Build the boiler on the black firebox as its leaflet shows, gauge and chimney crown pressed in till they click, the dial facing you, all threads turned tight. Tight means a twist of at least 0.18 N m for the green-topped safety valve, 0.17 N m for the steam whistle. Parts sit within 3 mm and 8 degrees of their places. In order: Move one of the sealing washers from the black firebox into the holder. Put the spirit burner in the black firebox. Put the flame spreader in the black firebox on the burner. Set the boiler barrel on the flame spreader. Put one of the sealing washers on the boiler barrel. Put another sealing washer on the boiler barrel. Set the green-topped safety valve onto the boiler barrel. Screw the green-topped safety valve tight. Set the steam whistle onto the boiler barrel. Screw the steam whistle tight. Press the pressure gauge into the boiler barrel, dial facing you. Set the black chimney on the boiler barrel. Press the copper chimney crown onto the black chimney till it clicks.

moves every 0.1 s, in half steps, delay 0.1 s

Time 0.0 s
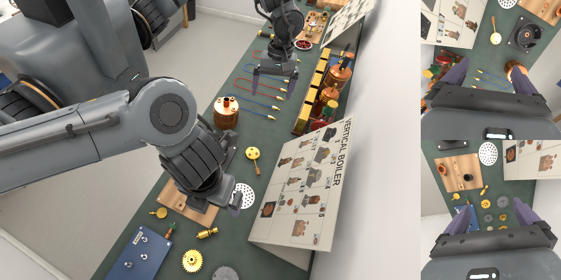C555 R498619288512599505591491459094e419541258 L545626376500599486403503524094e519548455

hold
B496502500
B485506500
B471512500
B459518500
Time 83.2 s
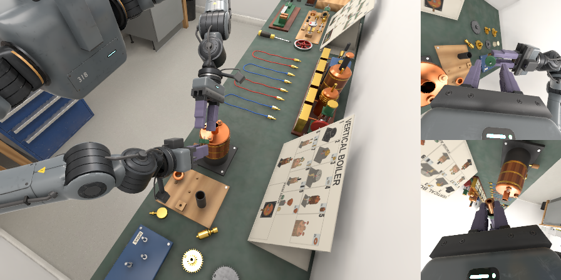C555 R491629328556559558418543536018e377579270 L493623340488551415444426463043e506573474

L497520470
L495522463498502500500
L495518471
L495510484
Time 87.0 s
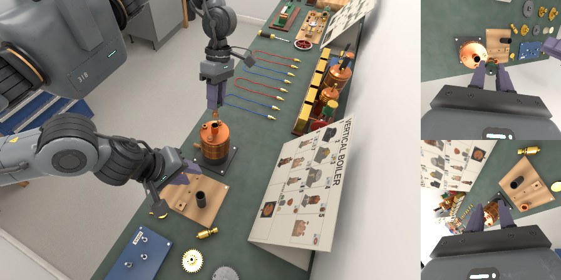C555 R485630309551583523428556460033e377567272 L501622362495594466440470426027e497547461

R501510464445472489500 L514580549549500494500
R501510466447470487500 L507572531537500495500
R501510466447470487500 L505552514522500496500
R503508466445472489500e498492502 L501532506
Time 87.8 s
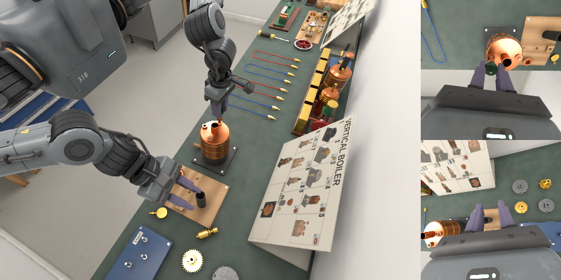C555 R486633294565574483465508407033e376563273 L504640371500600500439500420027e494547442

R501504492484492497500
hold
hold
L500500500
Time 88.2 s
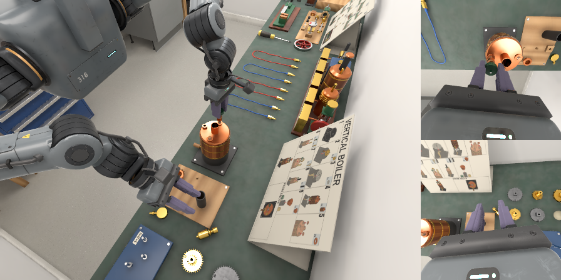C555 R486634292567571479470500405033e375564273 L504640371500600500439500420027e494547442

L500502500
L500504500
L500506502
L500508502
L500508500
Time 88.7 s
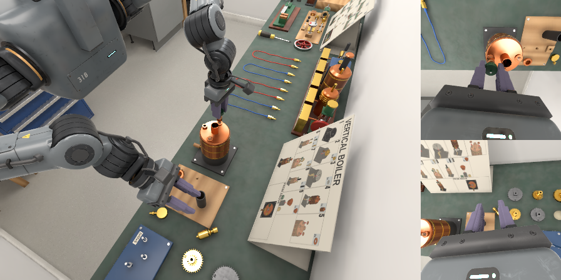C555 R486634292567571479470500405033e375564273 L504641371500600500439500420027e494547442

L500508500
L500508500
L500508500
L500506500
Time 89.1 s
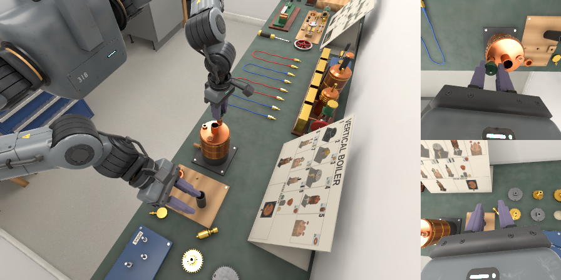C555 R486634292567571479470500405033e375564273 L504643372500600500439500420027e495548442

L500506500
hold
hold
L500500500
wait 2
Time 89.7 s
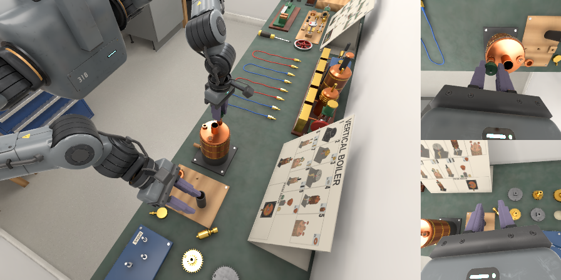C555 R486634292567571479470500405033e375564273 L504644372500600500439500420027e495549442

hold
L500502500500542500506
L500502500500584500500
L500502500500598500500
L500502500500600500500e483476492
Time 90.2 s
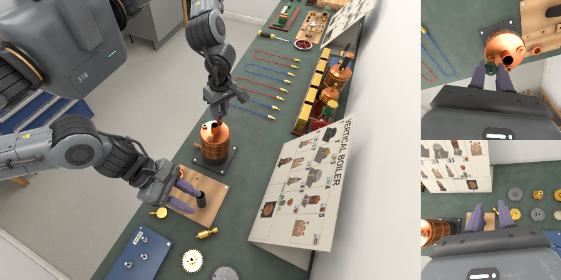C555 R486634292567571479470500405033e375564273 L504644372500600500413500451027e494547441

L500502500500600500500
L500504500500600500500
L500504500500600500500e492492495
L500504500500598500500e498498498
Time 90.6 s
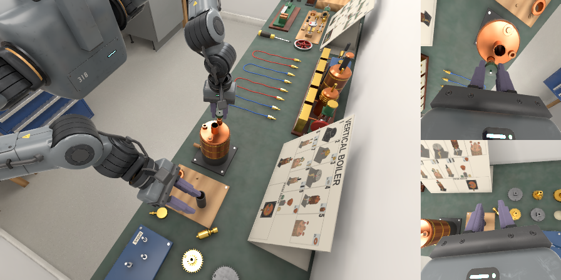C555 R486634292567571479470500405033e375564273 L504644372500600500403500525027e490542440

L500504500500598500500e502504498
L500504500500600500500
L500504500500600500500e500502498
L500504500500600500500
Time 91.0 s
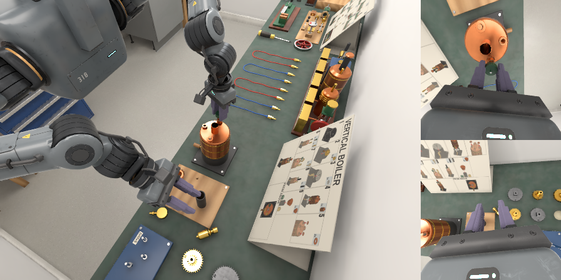C555 R486634292567571479470500405033e375564273 L504644372500600500447500585027e490541439

L500504500500600500500
L500504500500592500500
L500504500500556500500
L500504500500520500500
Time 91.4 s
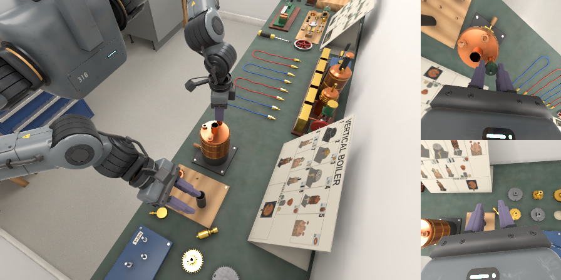C555 R486634292567571479470500405033e375564273 L504644372500600500514500599027e487539438

hold
hold
L500500500500500500500
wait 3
L500500500500500500511
hold
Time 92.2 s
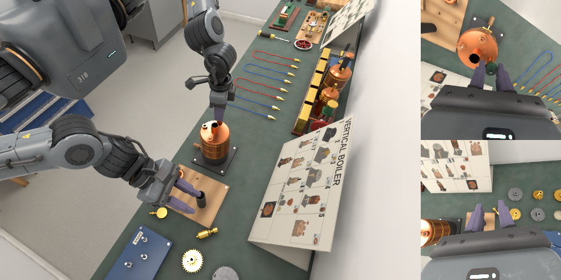C555 R486634292567571479470500405033e375564273 L504644372500600500518500598027e487538438

hold
hold
L500500500500496500500
L500502500500462500500
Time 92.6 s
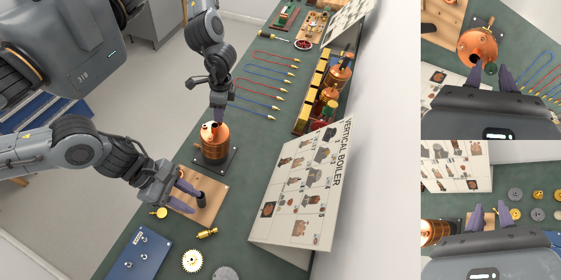C555 R486634292567571479470500405033e375564273 L504644372500600500518500598038e487538438

L500504500500420500500
L500502500500400500500
L502500500500396500500
L502500500500396500500
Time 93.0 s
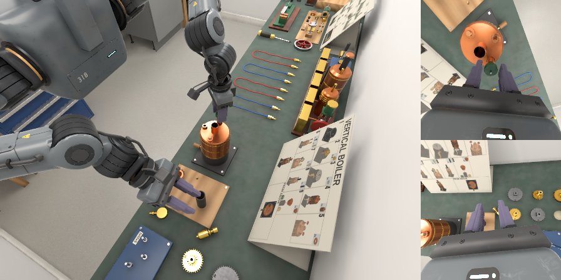C555 R486634292567571479470500405033e375564273 L504645372500600500459500591038e490542440

L500500500500396500500
L500500500500394500500
L500502500502396500500e512520501
L500502500500396500500
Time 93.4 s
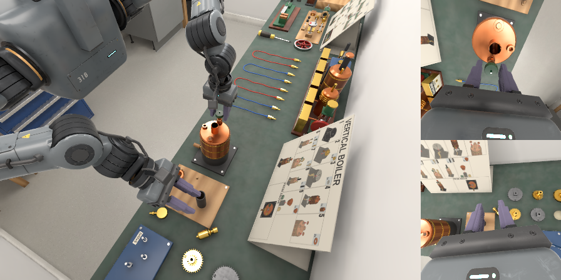C555 R486634292567571479470500405033e375564273 L504645372500600500406500534038e495548442

L500500498500394500500
L500500500500396500500
L500500500500396500500
L500500500500396500500e502504500
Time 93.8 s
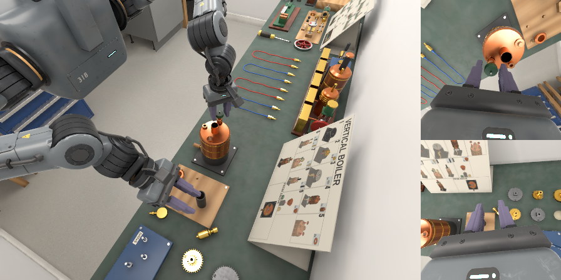C555 R486634292567571479470500405033e375564273 L504645372500600500410500457038e497553442

L500500500500396500500e498496498
L498500500500396500500e500500498
L500502500500394500500e500500500
L500500500500394500500e498498498
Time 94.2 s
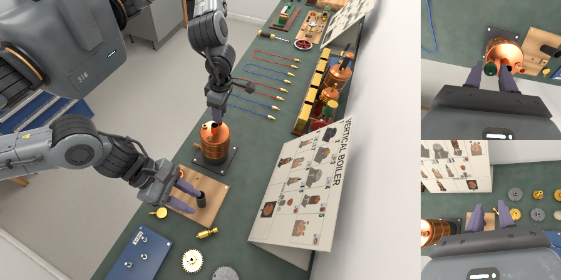C555 R486634292567571479470500405033e375564273 L504645372500600500469500405038e498554443

L500500500500396500500e498498498
L500500500500396500500
L500500500500396500500e498498500
L500500500500396500500
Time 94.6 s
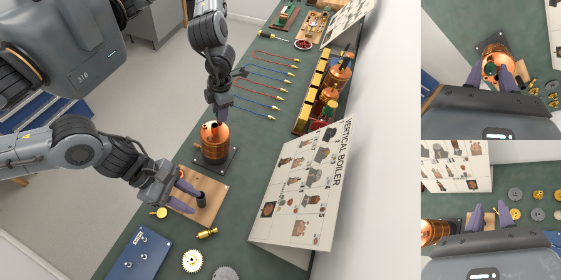C555 R486634292567571479470500405033e375564273 L504645372500600500547500412038e498555443

L500498500500396500500e498496500
L500500502500394500500e500498500
L500500500500394500500e498494498
L500502500500396500500e500498500
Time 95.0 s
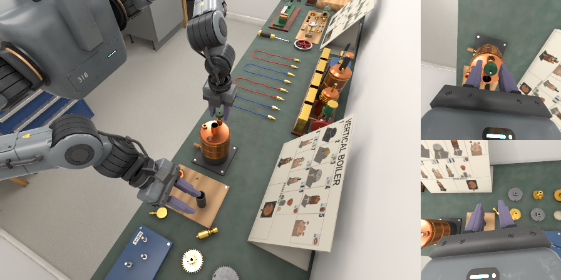C555 R486634292567571479470500405033e375564273 L504645372500600500596500472038e498554443

L500500500500396500500e500502500
L500500500500396500500e500502500
L500498500500396500500e504506502
L500500500500394500500
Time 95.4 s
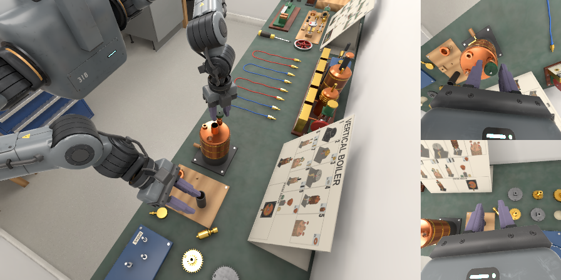C555 R486634292567571479470500405033e375564273 L504645372500600500587500549038e498554442

L500502500500398500500e508516503
L500500500500432500500e500500502
L500498500500474500500
hold
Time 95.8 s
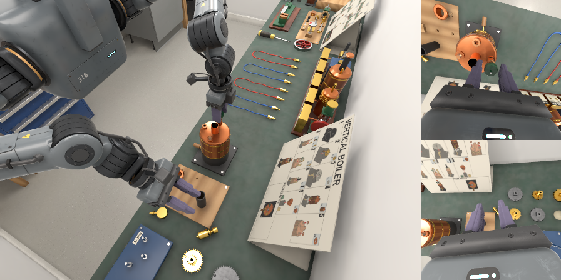C555 R486634292567571479470500405033e375564273 L504645372500600500543499590038e499556443

hold
L500500500498500500500
L500500500498500500486
L500500502500500500500
hold
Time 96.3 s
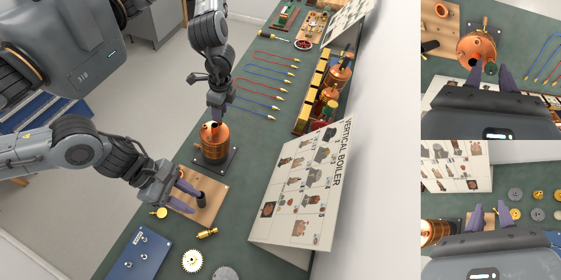C555 R486634292567571479470500405033e375564273 L504645372500600500543500590038e499556443

hold
hold
hold
R500500500 L500500500500508500500
